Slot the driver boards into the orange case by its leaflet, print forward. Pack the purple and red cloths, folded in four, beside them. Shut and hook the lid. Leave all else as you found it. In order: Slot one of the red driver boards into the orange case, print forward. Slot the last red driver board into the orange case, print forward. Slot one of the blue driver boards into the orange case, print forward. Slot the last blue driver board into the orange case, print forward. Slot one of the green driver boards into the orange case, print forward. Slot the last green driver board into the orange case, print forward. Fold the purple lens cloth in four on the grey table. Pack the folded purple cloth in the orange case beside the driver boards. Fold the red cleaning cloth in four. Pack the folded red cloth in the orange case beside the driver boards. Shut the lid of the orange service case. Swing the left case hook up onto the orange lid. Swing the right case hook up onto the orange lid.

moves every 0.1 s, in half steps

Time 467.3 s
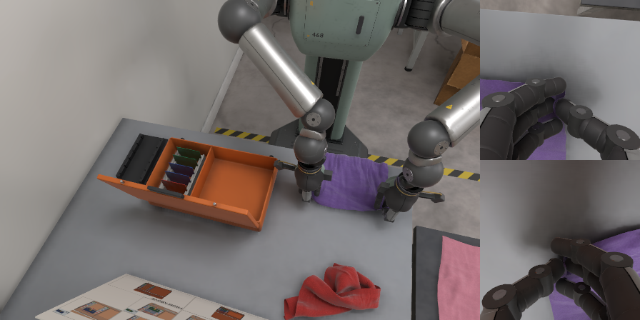C556 R531715361507600504528495596000t500496643i523501644m500512648r477501644e490613420 L583716344496600507471505404000t500504642i523496644m500489647r477497644e638617385

R487498466496500501500 L488498464
R487498466 L487498466496500501500
R485498466496500501500 L487498466
R489498467 L487496466496500501500
R489498469498500501500 L489496469
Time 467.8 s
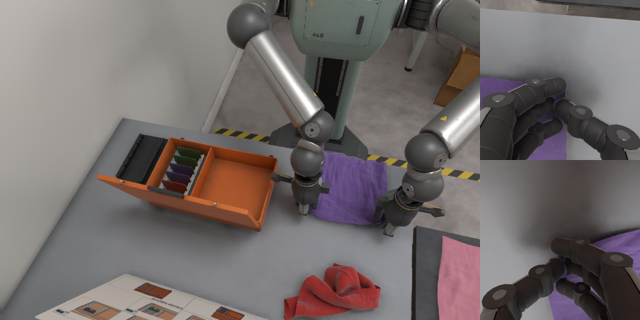C556 R528715351506600501528498596000t500496643i523501644m500512648r477501644e495616418 L580716334496600504472502404000t500504642i523496644m500489647r477497644e631618383

R490498473498500501500e520530486 L490498473e473518492
R489498477496500501500e513530489 L491498477498500501500e478520491
R490500481e514524491 L490498481496500501500
R493498486498500501500e520518492 L493498486
R496496491 L496498491
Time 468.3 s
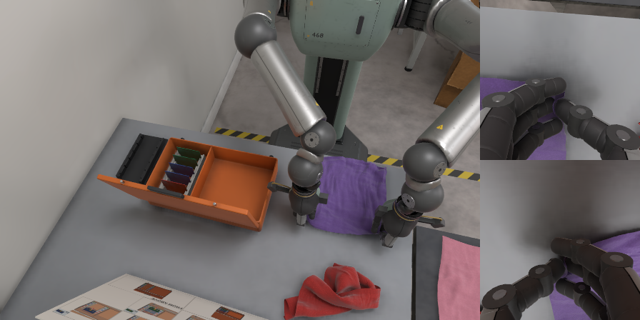C556 R526715344505600499528500596000t500496643i523501644m500512648r477501644e499621416 L577716327495600502471500404000t500504642i523496644m500489647r477497644e627621382

R497498495 L499498494
R497500497 L499498498
L498498500
hold
hold
hold
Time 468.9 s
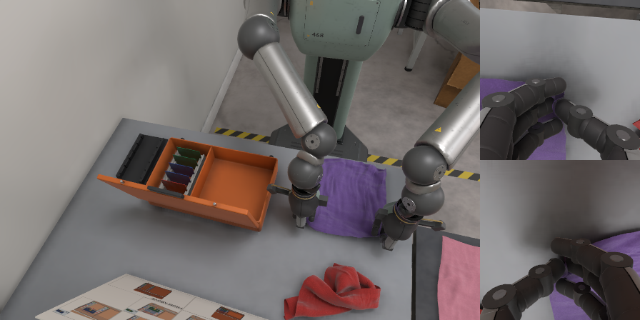C556 R526715342505600499528500596000t500496643i523501644m500512648r477501644e500622415 L577716326495600501472500404000t500504642i523496644m500489647r477497644e625621381

hold
hold
R499496506
hold
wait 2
R496498499 L498498500
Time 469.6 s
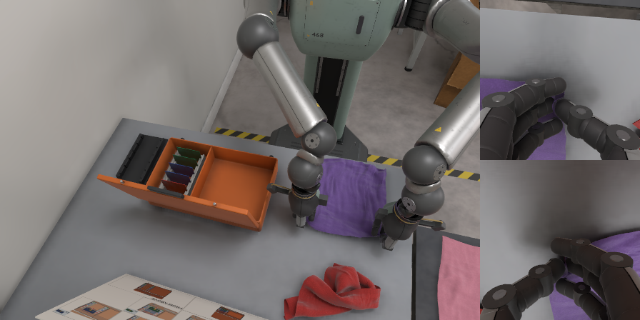C556 R526715343505600499528500596000t500496643i523501644m500512648r477501644e500622416 L577716326495600501472500404000t500504642i523496644m500489647r477497644e625621381

R496498493498500500500 L496496493498500500500
R494496488498500501500 L494496488498500501500
R493496488498500501500 L495494486496500501500
R493496486496500501500 L495494486
R495496486 L493494486498500501500
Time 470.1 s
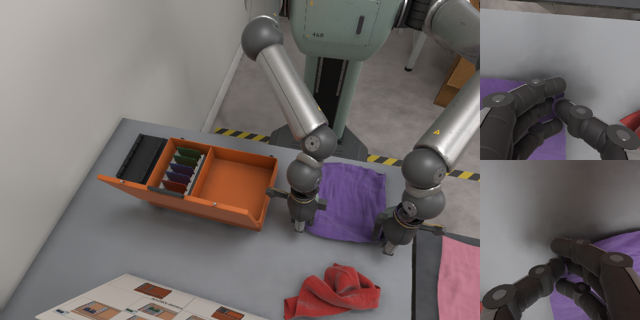C556 R525715338504600496528502596000t500496643i523501644m500512648r477501644e502623415 L576715321494600499472498404000t500504642i523496644m500489647r477497644e623621381

R494496488498500501500 L493496488498500501500
R496496493498500501500 L496496491
L499498498498500500500
hold
L499498504
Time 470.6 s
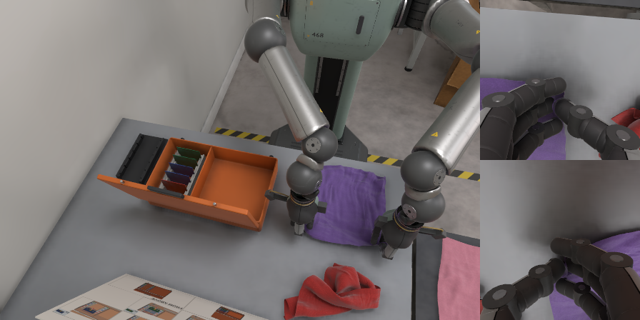C556 R524714337504600495528503596000t500496643i523501644m500512648r477501644e504624415 L575715319494600498472496404000t500504642i523496644m500489647r477497644e621622381

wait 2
R499496504 L499494504
R499492506 L501492506
R500488510498500500500 L502488509498500501500
R501484513 L502482511496500501500
R502478517496500501500 L503476515496500501500
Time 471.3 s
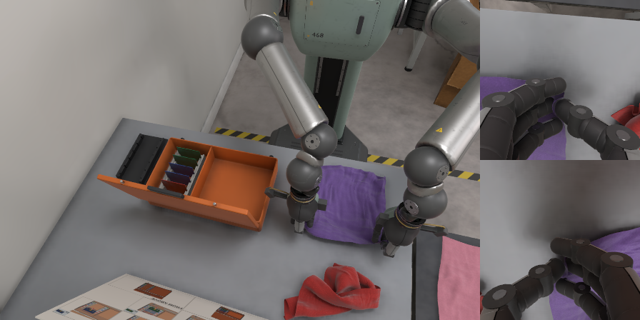C556 R524712338504600494528504596000t500496643i523501644m500512648r477501644e502622415 L576713320493600497472495404000t500504642i523496644m500489647r477497644e624620382

R506472520494500501500 L504472519496500501500
R505470524496502501500 L507470522496500501500
R506470526496500501500 L506468526496500501500
R506470526494500501500 L508472528494500501500
R506472528494500501500 L508472528494500501500
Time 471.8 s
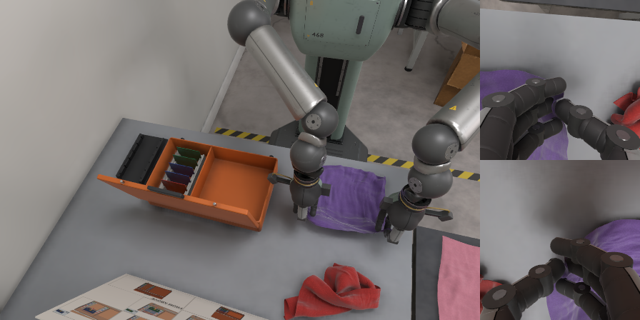C556 R526705343503599489528510595000t500496643i523501644m500512648r477501644e494613419 L577705326492599492472490405000t500504642i523496644m500489647r477497644e633615384

R507474532496500501500 L507472530493500503500
R509474533493500503500 L509474531493500503500
R511474533493500503500 L511474533493500503500
R510474535494500501500 L508474537494500501500
R510478537494500501500 L508478537494500501500
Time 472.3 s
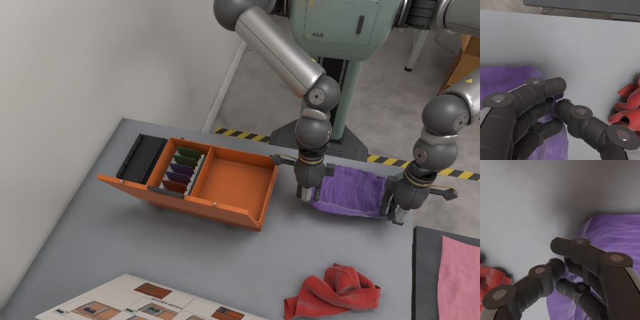C556 R529698351501599483528516595000t500496643i523501644m500512648r477501644e487606424 L580699334491598485472483405000t500504642i523496644m500489647r477497644e644611388

R508480537493500503500 L510480537493500503500
R510484537493500503500 L512482538495500503500e531490515
R512488538494500501500 L512488538496500501500
R512494538496500501500 L510494537494500501500
R508498537496500501500 L508498535493500503500
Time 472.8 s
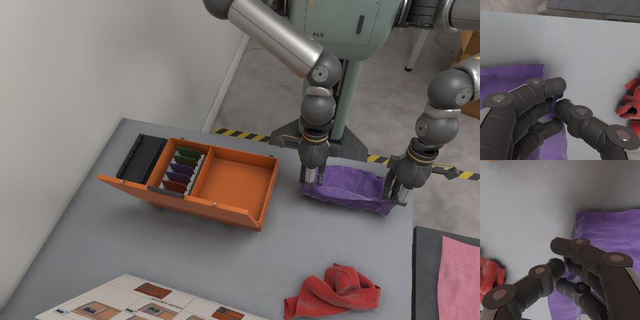C556 R531695361499597477527522594000t500496643i523501644m500512648r477501644e482601428 L583695344489597480472477407000t500504642i523496644m500489647r477497644e654609393

R510500535494500501500 L508500535493500503500
R510504537494500501500 L510504537494500501500
R510508537495500503500 L510506537496500501500
R510510537495500503500 L510510537495500503500
R512512538494500501500 L510512535493500503500
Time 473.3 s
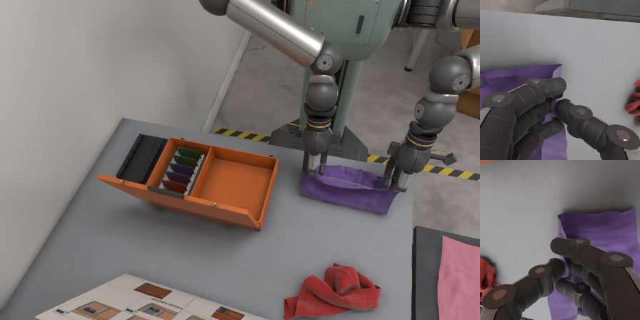C556 R534697370497596472527528592000t500496643i523501644m500512648r477501644e479600430 L585697353487596474473471408000t500504642i523496644m500489647r477497644e661611396

R510516537494500501500 L510516535494500501500
R508518535496500501500 L508516535496500501500e513504507
R507516530496500501500 L507518530496500501500
R506514526496500501500 L507514524496500501500
R506512520 L504512519
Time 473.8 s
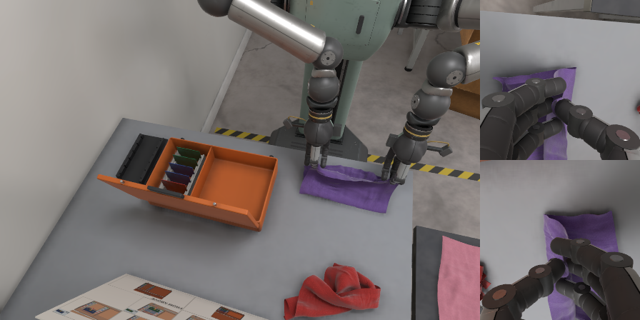C556 R536701378496594467526533591000t500496643i523501644m500512648r477501644e479601430 L588702361486594469473466410000t500504642i523496644m500489647r477497644e666613398

R503508513 L503508515t500494498
R500506510498500500500 L502506509498500500500
L501502506i500501500
Lr500501500
R500498502 Lt500494497
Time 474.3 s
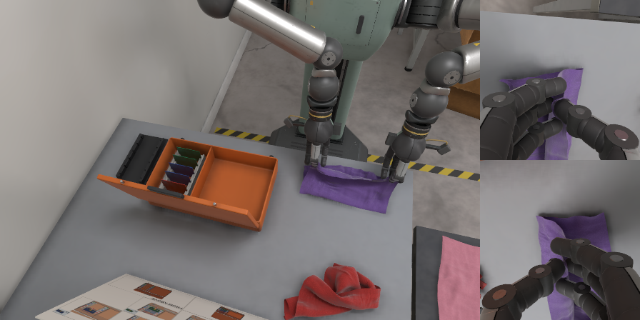C556 R537703380496594466527534590000t500496643i523501644m500512648r477501644e479601429 L588703363486594468473466410000t500503642i523497644m500488647r477498644e667614398

Li500501500m500510496
R500498502 Lr500501500
hold
Lt500494497
L498496501
R497496497 L499494498
R494492488502500500500 L497492495502500500500
R492488480 L494488488
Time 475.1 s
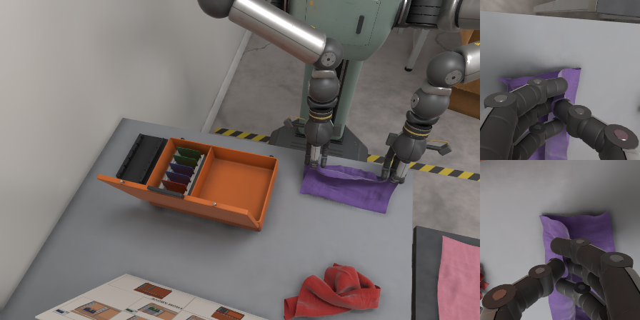C556 R536702378496594467526533591000t500496643i523501644m500512648r477501644e479601429 L588702361485594469473466410000t500503642i523498644m500488647r477498644e667614398

R490488471504500499500 L491482484502500499500
R486488464507500497500 L489480477504500499500
R485488459507500497500 L487480474504500499500
R485490459504500499500 L489484475504500499500
R487492460504500499500 L489486475504500499500m500511496
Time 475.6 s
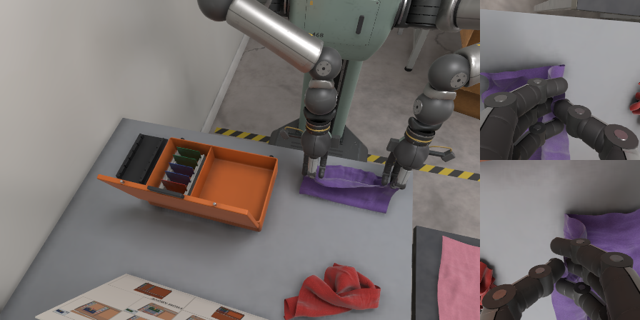C556 R533699367497596472527528592000t500496643i523501644m500512648r477501644e479603428 L585698354486595473473470408000t500503642i523498644m500488647r477498644e663612396

R487494460507500497500 L490490473504500499500
R487496460507500497500 L488492473503500497500
R485500459504498499500 L488494473502498499500
R485502459504496499500 L488496473504496499500
R486506462506496499500 L488498473504496499500e468494486
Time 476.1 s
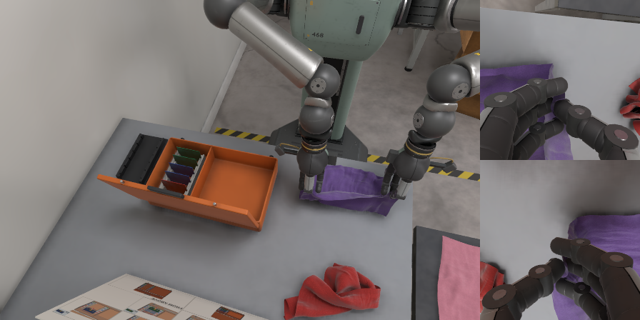C556 R530699356499598478526521594000t500496643i523501644m500512648r477501644e482606425 L583697346488597477474475407000t500503642i523498644m500488647r477498644e657611393

R488510462506496499500 L488500473504496499500e466492488
R487514460505494497500 L488500471504494499500e466498486
R486516462505494497500 L488500473
R487514466504496499500 L487500474502496499500
R492514473504498499500 L490500479502496499500
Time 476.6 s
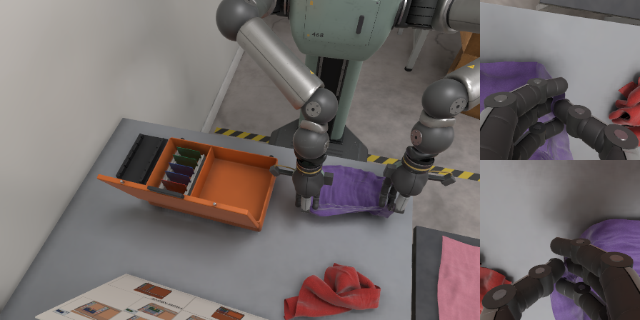C556 R527704345502599484522515596000t500496643i523501644m500512648r477501644e489611421 L580698338490597480478478405000t500503642i523498644m500488647r477498644e649610390

R494510482502498500500 L493500486
R494504490 L495500495
R498500500500500500500 L498498500500500500500
hold
hold
R498500501
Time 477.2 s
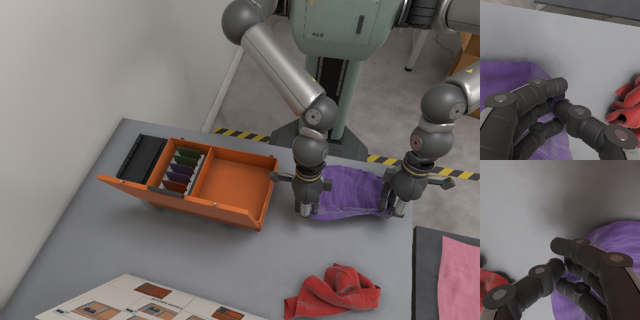C556 R527705343502599485522514597000t500496643i523501644m500512648r477501644e492614419 L580698336490598481479479405000t500503642i523498644m500488647r477498644e647610389

hold
R499498504
R499496506 L499496506
R500494508 L500494508
R501492513498498500500 L503494513
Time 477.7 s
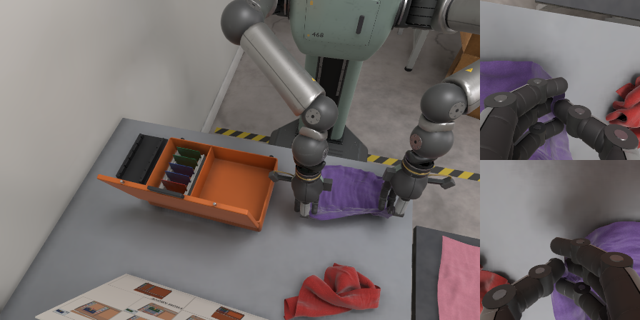C556 R527705343502599485522514597000t500496643i523501644m500512648r477501644e491613419 L580698337490598481479479405000t500503642i523498644m500488647r477498644e647610390

R504488519 L504494519498498500500
R505486524496500501500 L504492526
R504486528496500501500 L506490528498498501500
R503486530496500501500 L509492531
R507488530496500501500e485482513 L509496533496498499500
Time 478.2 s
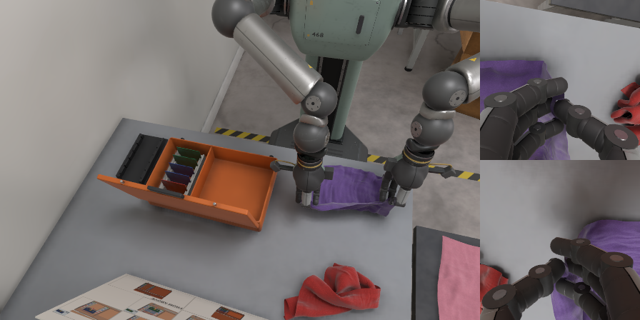C556 R528702349501598481521518596000t500496643i523501644m500512648r477501644e486609422 L581696343490597479480477405000t500503642i523498644m500488647r477498644e652610392

R507492530496498501500 L507498532496500499500
R505492530496498501500 L507498532496500501500
R505494532496500499500 L507500532496500501500
R507496532496500499500 L507504532494500501500
R507498532494498501500 L506508534494500501500
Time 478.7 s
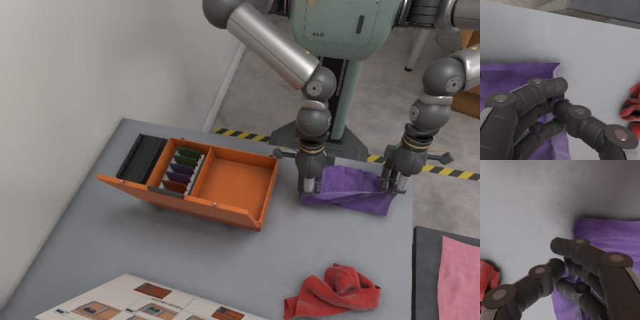C556 R530700357501597477520522596000t500496643i523501644m500512648r477501644e481606426 L583697351490596474481473406000t500503642i523498644m500488647r477498644e657610394

R507502532491500502500 L506510534493500503500e517502508
R507504532491500502500 L507510532493500503500
R507506532492500500500 L507512532494500501500
R507508532492500500500 L507514532496500501500
R507512532493500503500 L505514530496500501500
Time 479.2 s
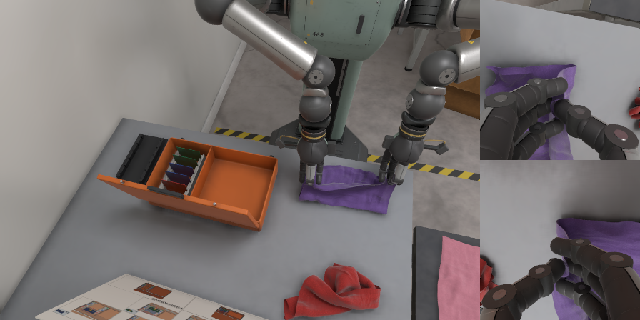C556 R532702365500595470519530593000t500496643i523501644m500512648r477501644e477605428 L585700360488594469481467408000t500503642i523498644m500488647r477498644e662611396

R507512532493500503500 L506514526496500501500
R507512530494500501500 L506516526496500501500
R506514528494500501500 L504520526496500501500
R504516526494500501500e502502499 L503520523496500499500
R505518524496500501500e505502497 L503522521496500499500
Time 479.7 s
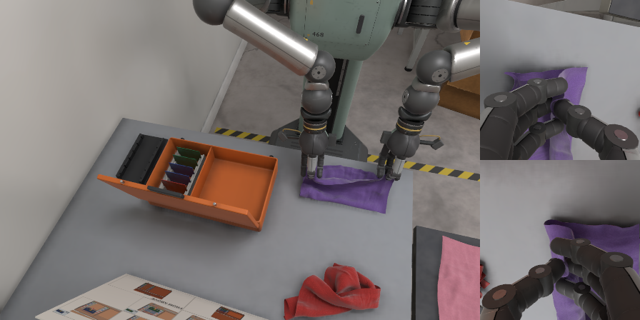C556 R533706372498593464519536591000t500496643i523501644m500512648r477501644e476605428 L587705366488593465481463409000t500503642i523498644m500488648r477498644e664614396

R504516519496500501500 L504520519
R504516517 L504518517498500501500
R503512513498500500500 L501512513498500501500
R500508510498500500500 L500508508
R498504508 L499504506
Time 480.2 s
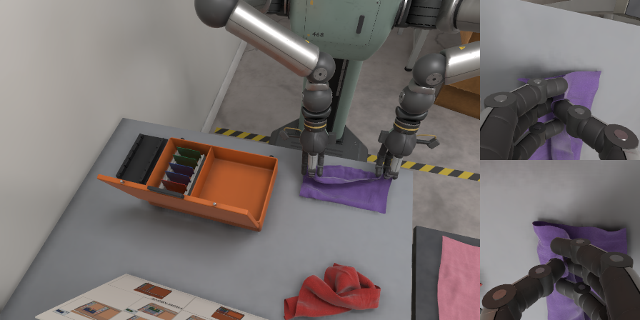C556 R534710375498592461518538590000t500496643i523501644m500512648r477501644e477606427 L588710369487592463482461410000t500503642i523498644m500488648r477498644e664616395

L499502504
hold
hold
hold
hold
R499500504 L501498504498500500500
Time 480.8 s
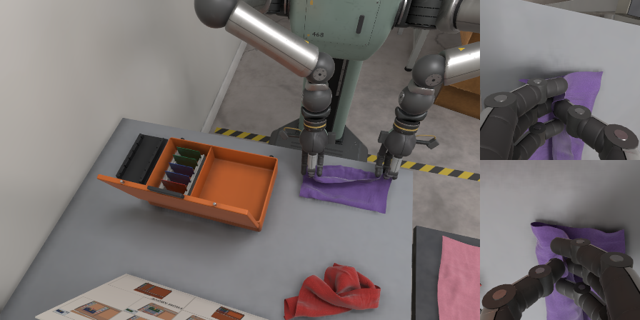C556 R534710376498592461518539590000t500496643i523501644m500512648r477501644e477606427 L588710369487592463482461410000t500503642i523498644m500488648r477498644e664617395

R500502508498500501500 L503502507
R501504515 L502506509
R500506518 L504508511
R499510520 L505510514
R499510520498500500500 L505512514498500501500
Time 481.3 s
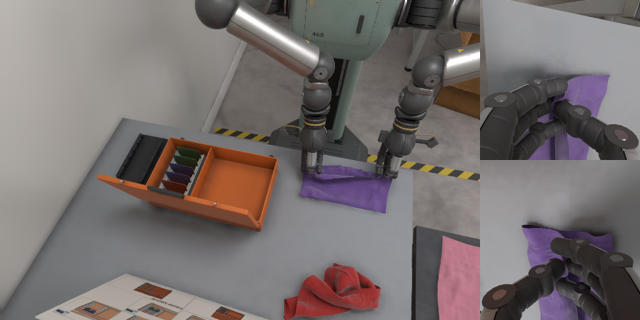C556 R534712379497592460518540590000t500496643i523501644m500512648r477501644e477607427 L589713372487592462482460410000t500503642i523498644m500488648r477498644e665618395

R499512520 L504512511
R500512518498500500500 L504512511498500500500e497502497
R502512519 L504512511498500500500
R502514519498500500500 L504512511
R500514516 L504514511498500500500
